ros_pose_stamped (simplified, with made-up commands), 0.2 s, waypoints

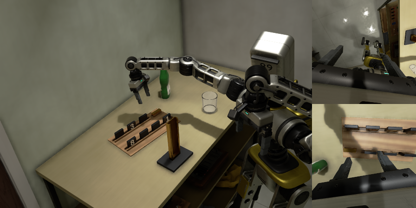R 388 -600 166, -14 19 -97, 80 60 0, 71. L 327 236 480, 0 0 -100, 0 -100 0, 110. Base. Camera 833 849 1158, -27 -78 -57, -92 39 -9
right_pose: {position: {x: 0.3876, y: -0.5996, z: 0.1663}, orientation: {x: -0.445, y: -0.888, z: -0.052, w: 0.106}}
right_gripper: {position: 0.0710}
left_pose: {position: {x: 0.3273, y: 0.2365, z: 0.4796}, orientation: {x: 1.000, y: 0.001, z: 0.000, w: 0.000}}
left_gripper: {position: 0.1100}
base: {forward: 0.0000, left: 0.0000, turn_left: 0.000}

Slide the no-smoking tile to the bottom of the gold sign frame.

right_pose: {position: {x: 0.3869, y: -0.5742, z: 0.1459}, orientation: {x: -0.479, y: -0.873, z: -0.038, w: 0.080}}
left_pose: {position: {x: 0.3271, y: 0.2365, z: 0.4796}, orientation: {x: 1.000, y: 0.001, z: 0.000, w: 0.000}}
